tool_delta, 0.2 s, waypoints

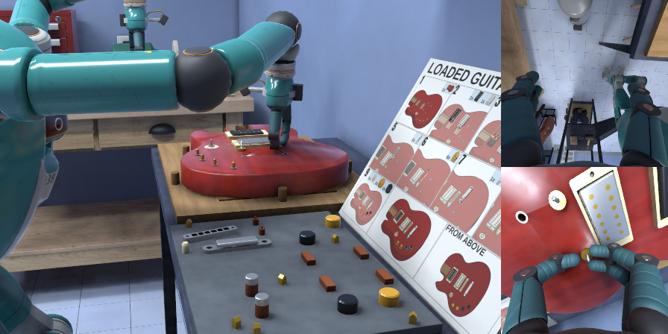R 53 301 1138, -2 100 9, 18 -8 98, 11, tips 0 -15 129, 12 14 131, -12 12 131. L -297 183 1548, 0 100 0, 22 0 -98, 126, tips 0 75 145, 12 -74 147, -12 -74 147. Base. Camera 1209, 0 29 96, 100 0 0

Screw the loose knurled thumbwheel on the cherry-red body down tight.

R500500495500500501515t500495500i500510501m500508501 L501500500 B500500500
